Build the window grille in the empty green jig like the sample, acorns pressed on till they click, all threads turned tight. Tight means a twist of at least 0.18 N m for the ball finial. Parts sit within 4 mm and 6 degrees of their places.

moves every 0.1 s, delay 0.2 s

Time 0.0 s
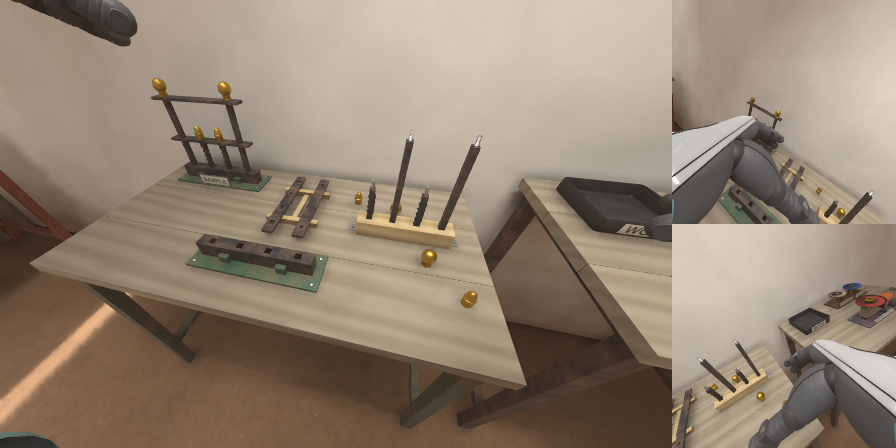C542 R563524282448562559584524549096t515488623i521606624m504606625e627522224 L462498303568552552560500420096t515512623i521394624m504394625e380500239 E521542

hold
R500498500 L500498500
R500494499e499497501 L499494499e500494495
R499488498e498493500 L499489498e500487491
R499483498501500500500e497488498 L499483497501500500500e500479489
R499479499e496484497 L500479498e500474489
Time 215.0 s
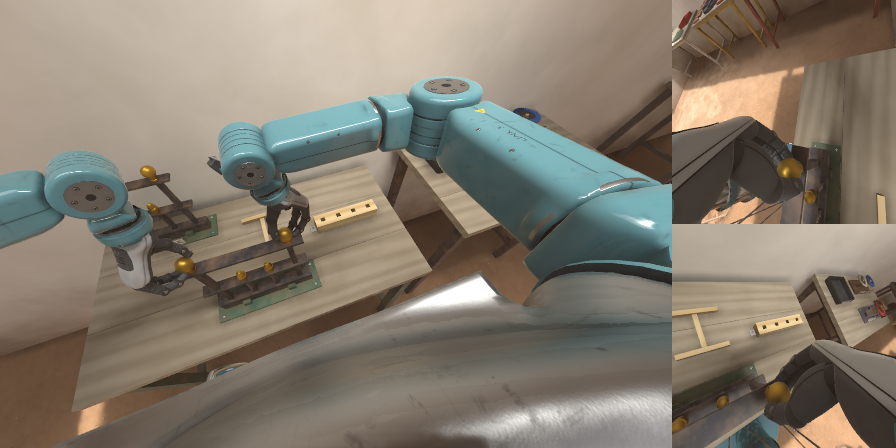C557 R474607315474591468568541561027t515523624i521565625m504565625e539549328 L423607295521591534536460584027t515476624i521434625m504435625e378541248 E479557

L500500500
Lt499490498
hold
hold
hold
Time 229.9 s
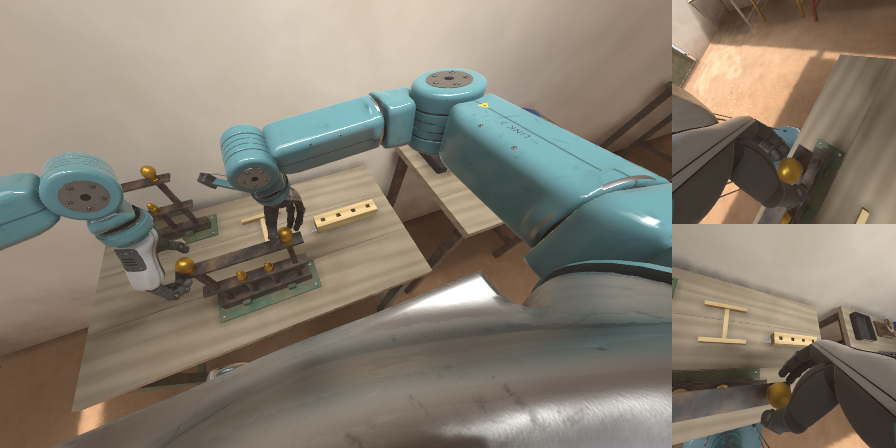C557 R473607315490591461535540584062t515509624i521585625m504586625e540546329 L424607294505591541495459591060t515490625i521415626m504415626e378542246 E479557

R501495502 L499494497
R501492504i500501500 L498489495
R502488505 L497483492m500499500
R505482503 L494474488
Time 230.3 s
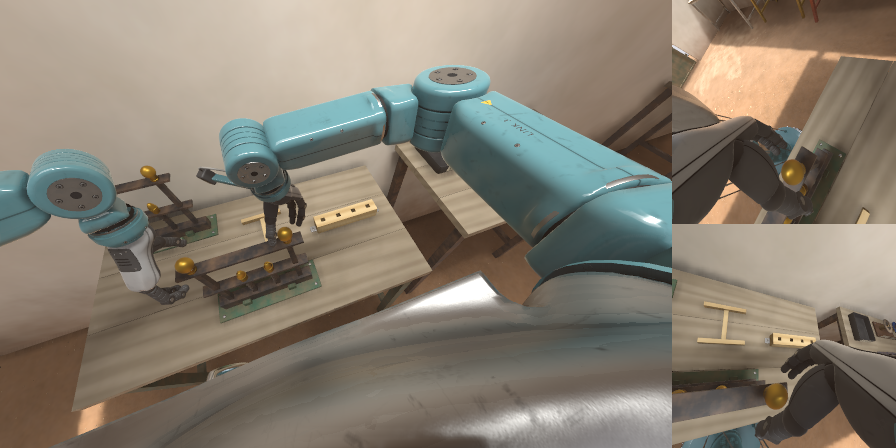C557 R473605316490591461535540584075t515502624i521591625m504591626e540545329 L423604293505591541495459591075t515499625i521409626m504409626e377541245 E479557

R509477499 L491468485
R515474494e513481504 L488467484
R519472490e516472504 L488470485
R520473489e514473502 L491478489
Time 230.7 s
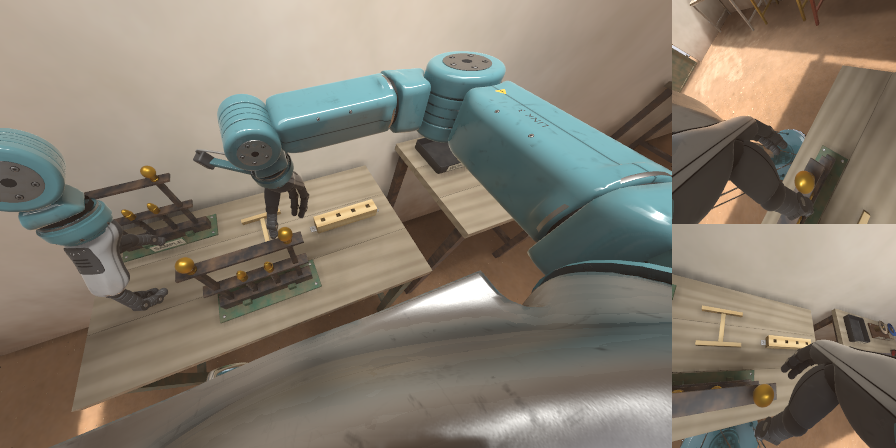C557 R477596316490591461535540585075t515501624i521592625m504592626e544539331 L420591287505591542495459591075t515499625i521409626m504408626e374536238 E479557

R517477490e514475501 L494486494
R512484493e510479500 L497494498
R507490496e504485499 L499498499
L500500500
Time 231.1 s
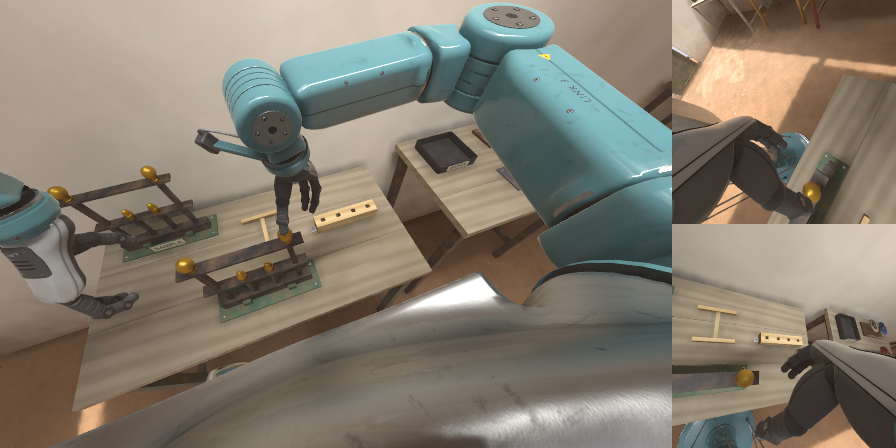C557 R484586312489591461535540585075t515501624i521592625m504592626e549529331 L417585284505591541495459591075t515499625i521409626m504408626e373533234 E479557

hold
hold
hold
R500500500
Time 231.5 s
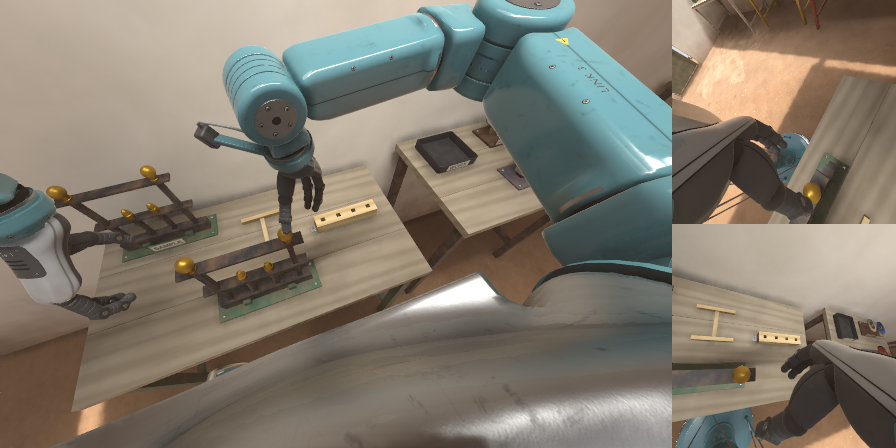C557 R485585312490591461535540584075t515501624i521592625m504592626e550527331 L417584284505591541495459591075t515499625i521409626m504408626e373533234 E479557

hold
hold
hold
hold
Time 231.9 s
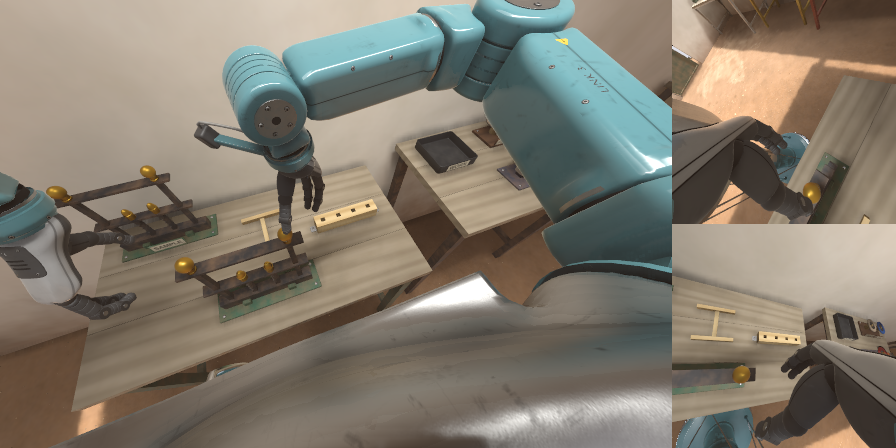C557 R485585312490591461535540584075t515501624i521592625m504592626e550527331 L417585284505591541495459591075t515499625i521409626m504408626e373533234 E479557

hold
hold
hold
hold
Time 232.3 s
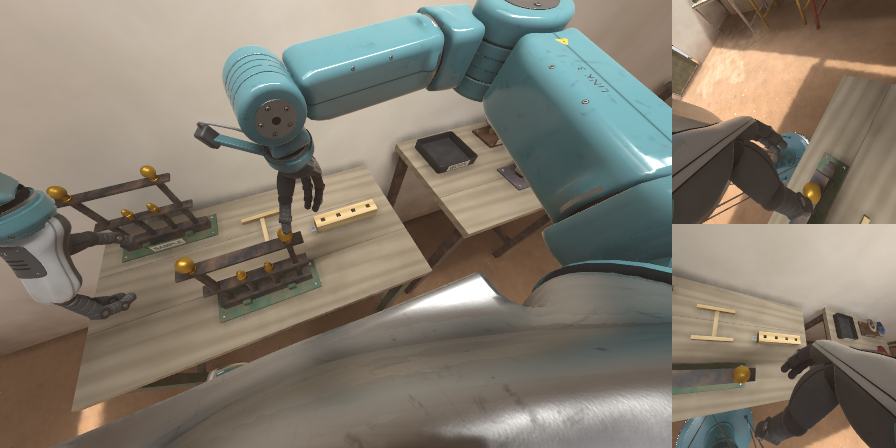C557 R485585312490591461535540584075t515501624i521592625m504592626e550527331 L417585284505591541495459591075t515499625i521409626m504408626e373533234 E479557

done
